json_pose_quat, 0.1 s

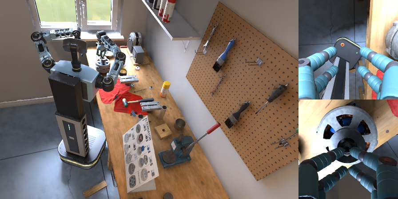R 510 11 167, 0 0 -100, -99 11 0, 7, tips 18 -13 129, 19 10 128, -19 9 128, -19 -9 128. L 397 181 200, 2 2 -100, 51 -86 0, 36, tips 19 26 131, 19 -26 131, -19 -26 131, -19 25 131. Base. Camera -919 -617 1281, 69 3 -72, 24 -95 19
{"right": {"position": [0.510, 0.011, 0.167], "rotation": [0.002, 0.669, -0.744, 0.001], "gripper": 0.007, "thumb": [0.018, -0.013, 0.129], "index": [0.019, 0.010, 0.128], "middle": [-0.019, 0.009, 0.128], "ring": [-0.019, -0.009, 0.128]}, "left": {"position": [0.397, 0.181, 0.200], "rotation": [0.005, -0.964, -0.264, -0.011], "gripper": 0.036, "thumb": [0.019, 0.026, 0.131], "index": [0.019, -0.026, 0.131], "middle": [-0.019, -0.026, 0.131], "ring": [-0.019, 0.025, 0.131]}, "base": [0.000, 0.000, 0.000]}

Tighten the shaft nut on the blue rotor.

{"right": {"position": [0.521, 0.006, 0.163], "rotation": [-0.002, 0.378, -0.926, 0.000], "gripper": 0.013, "thumb": [0.018, -0.016, 0.131], "index": [0.019, 0.014, 0.131], "middle": [-0.019, 0.015, 0.130], "ring": [-0.019, -0.015, 0.130]}, "left": {"position": [0.398, 0.181, 0.200], "rotation": [0.006, -0.964, -0.264, -0.011], "middle": [-0.019, -0.025, 0.131], "ring": [-0.019, 0.025, 0.130]}}
